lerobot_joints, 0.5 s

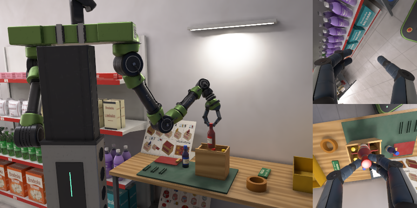R joints 54 24 105 -34 -106 -135, 338 -662 1108, 1 5 -100, 42 91 5, 13, tips 0 -15 145, 12 15 146, -12 16 147. L joints 9 -43 142 0 -106 0, 257 246 968, 54 8 -84, -83 -12 -55, 59, tips 0 39 145, 12 -38 146, -12 -38 146. Torso joints 736. Base. Camera -1181 -481 1487, 98 10 -16, 9 -100 -3
{"right_j1.pos": 53.7, "right_j2.pos": 24.3, "right_j3.pos": 104.5, "right_j4.pos": -33.8, "right_j5.pos": -106.2, "right_j6.pos": -135.4, "right_grip.pos": 11, "right_thumb_x.pos": 0.0, "right_thumb_y.pos": -14.9, "right_thumb_z.pos": 144.6, "right_index_x.pos": 11.5, "right_index_y.pos": 15.5, "right_index_z.pos": 146.2, "right_middle_x.pos": -11.5, "right_middle_y.pos": 15.8, "right_middle_z.pos": 146.8, "left_j1.pos": 8.6, "left_j2.pos": -43.2, "left_j3.pos": 142.0, "left_j4.pos": -0.1, "left_j5.pos": -105.7, "left_j6.pos": 0.0, "left_grip.pos": 47, "left_thumb_x.pos": 0.0, "left_thumb_y.pos": 38.8, "left_thumb_z.pos": 145.3, "left_index_x.pos": 11.5, "left_index_y.pos": -37.6, "left_index_z.pos": 146.4, "left_middle_x.pos": -11.5, "left_middle_y.pos": -37.6, "left_middle_z.pos": 146.4, "t1.pos": 735.7, "forward.pos": 0.0, "left.pos": 0.0, "turn_left.pos": 0.0}

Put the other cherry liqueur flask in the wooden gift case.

{"right_j1.pos": 52.7, "right_j2.pos": 26.0, "right_j3.pos": 101.8, "right_j4.pos": -32.5, "right_j5.pos": -104.6, "right_j6.pos": -135.4, "right_grip.pos": 0, "right_thumb_x.pos": 0.0, "right_thumb_y.pos": -1.1, "right_thumb_z.pos": 138.7, "right_index_x.pos": 11.5, "right_index_y.pos": 4.9, "right_index_z.pos": 142.3, "right_middle_x.pos": -11.5, "right_middle_y.pos": 3.1, "right_middle_z.pos": 142.0, "left_j1.pos": 8.7, "left_j2.pos": -43.2, "left_j3.pos": 142.0, "left_j4.pos": -0.1, "left_j5.pos": -105.7, "left_j6.pos": -0.1, "left_grip.pos": 47, "left_thumb_x.pos": 0.0, "left_thumb_y.pos": 38.7, "left_thumb_z.pos": 145.1, "left_index_x.pos": 11.5, "left_index_y.pos": -37.9, "left_index_z.pos": 146.4, "left_middle_x.pos": -11.5, "left_middle_y.pos": -37.9, "left_middle_z.pos": 146.4, "t1.pos": 735.8, "forward.pos": 0.0, "left.pos": 0.0, "turn_left.pos": 0.0}
